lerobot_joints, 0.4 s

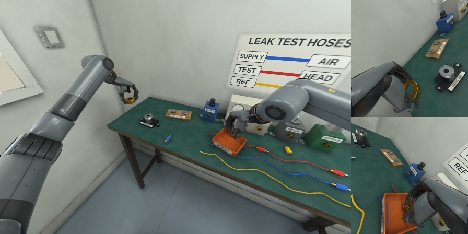R joints 44 93 -29 118 -98 66 -145, 507 -229 73, 0 1 -100, 99 13 0, 30, tips 16 24 123, 26 70 124, 6 71 124, -14 43 56. L joints 63 49 -23 73 74 -84 -13, 714 268 114, 1 -1 -100, -79 62 -1, 46, tips 16 -14 124, 26 -76 125, 6 -76 125, -14 -43 57. Torso joints 446. Base. Head 2 36. Camera 138 3 417, 81 2 -59, 3 -100 0
{"right_j1.pos": 43.6, "right_j2.pos": 93.4, "right_j3.pos": -29.0, "right_j4.pos": 118.1, "right_j5.pos": -97.6, "right_j6.pos": 66.0, "right_j7.pos": -144.9, "right_grip.pos": 31, "right_thumb_x.pos": 16.0, "right_thumb_y.pos": 24.0, "right_thumb_z.pos": 123.2, "right_index_x.pos": 25.6, "right_index_y.pos": 70.0, "right_index_z.pos": 124.4, "right_middle_x.pos": 5.6, "right_middle_y.pos": 70.7, "right_middle_z.pos": 124.3, "right_ring_x.pos": -13.6, "right_ring_y.pos": 43.2, "right_ring_z.pos": 56.2, "left_j1.pos": 62.8, "left_j2.pos": 49.4, "left_j3.pos": -23.3, "left_j4.pos": 73.3, "left_j5.pos": 74.0, "left_j6.pos": -83.7, "left_j7.pos": -13.4, "left_grip.pos": 47, "left_thumb_x.pos": 16.3, "left_thumb_y.pos": -13.8, "left_thumb_z.pos": 123.7, "left_index_x.pos": 26.1, "left_index_y.pos": -75.6, "left_index_z.pos": 124.9, "left_middle_x.pos": 5.6, "left_middle_y.pos": -76.1, "left_middle_z.pos": 125.0, "left_ring_x.pos": -13.5, "left_ring_y.pos": -42.8, "left_ring_z.pos": 56.6, "t1.pos": 445.9, "forward.pos": 0.0, "left.pos": 0.0, "turn_left.pos": 0.0, "pan.pos": 1.6, "tilt.pos": 35.9}

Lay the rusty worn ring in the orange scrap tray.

{"right_j1.pos": 41.3, "right_j2.pos": 92.8, "right_j3.pos": -30.5, "right_j4.pos": 119.0, "right_j5.pos": -100.6, "right_j6.pos": 63.3, "right_j7.pos": -143.6, "right_grip.pos": 16, "right_thumb_x.pos": 17.4, "right_thumb_y.pos": 39.9, "right_thumb_z.pos": 119.3, "right_index_x.pos": 24.9, "right_index_y.pos": 61.1, "right_index_z.pos": 123.0, "right_middle_x.pos": 5.6, "right_middle_y.pos": 62.8, "right_middle_z.pos": 121.6, "right_ring_x.pos": -13.4, "right_ring_y.pos": 42.8, "right_ring_z.pos": 56.6, "left_j1.pos": 62.8, "left_j2.pos": 49.4, "left_j3.pos": -23.3, "left_j4.pos": 73.4, "left_j5.pos": 74.0, "left_j6.pos": -83.7, "left_j7.pos": -13.4, "left_grip.pos": 32, "left_thumb_x.pos": 18.8, "left_thumb_y.pos": -38.7, "left_thumb_z.pos": 119.6, "left_index_x.pos": 25.1, "left_index_y.pos": -64.5, "left_index_z.pos": 122.9, "left_middle_x.pos": 5.6, "left_middle_y.pos": -63.9, "left_middle_z.pos": 121.9, "left_ring_x.pos": -13.5, "left_ring_y.pos": -42.8, "left_ring_z.pos": 56.7, "t1.pos": 445.9, "forward.pos": 0.0, "left.pos": 0.0, "turn_left.pos": 0.0, "pan.pos": 1.7, "tilt.pos": 35.7}
